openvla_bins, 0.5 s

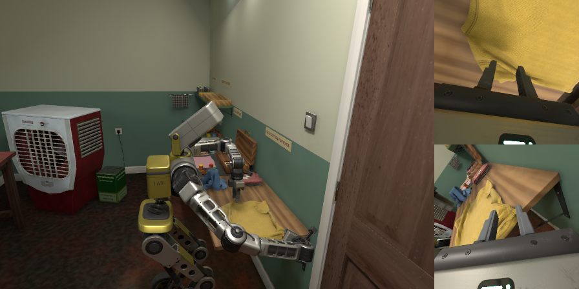R 344 415 1231, 1 -2 100, 87 49 0, 34. L 103 296 1451, -3 95 31, 27 30 -91, 38. Base. Camera 1570, 3 -95 -31

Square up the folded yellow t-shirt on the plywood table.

126 130 146 134 119 80 79 183 127 144 129 114 124 82 128 128 128
